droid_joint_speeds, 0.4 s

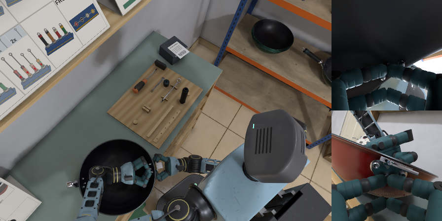R joints -23 -3 -38 91 122 -36 -72, 298 178 51, 44 87 23, 78 -50 38, 0, tips 19 -7 109, 19 8 110, -19 6 111, -19 -7 112. L joints 59 73 -99 102 -23 77 -74, 276 180 84, -44 -88 -18, 64 -44 63, 0, tips 19 7 109, 19 -7 109, -19 -5 108, -19 5 108. Torso joints 726. Base. Camera 105 348 1090, 32 -34 -88, -60 -80 9

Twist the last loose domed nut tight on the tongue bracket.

[0.00, 0.00, 0.00, 0.00, 0.00, 0.00, 0.00, 1.00, 0.000, 0.000, 0.000, 0.000, 0.000, 0.000, 0.000, 0.000, 0.000, 0.000, 0.000, 0.000, -0.11, -0.08, 0.29, 0.00, -0.49, 0.10, -1.73, 1.00, 0.000, 0.000, 0.000, 0.000, 0.000, 0.000, 0.000, 0.000, 0.000, 0.000, 0.000, 0.000, 0.000, 0.000, 0.000, 0.000]
